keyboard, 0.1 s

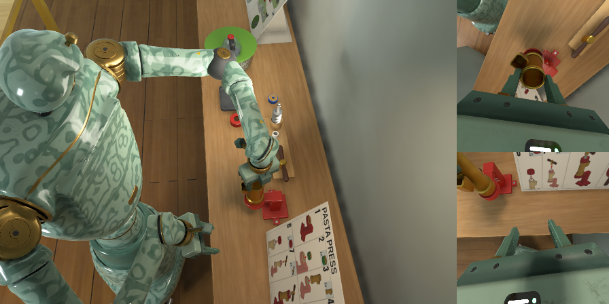R -54 1022 321, 55 82 13, 24 0 -97, 60. L 82 991 488, 0 100 0, 89 0 45, 48. Camera 1198, -1 85 52, 100 1 0

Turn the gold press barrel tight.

L> e12 x10
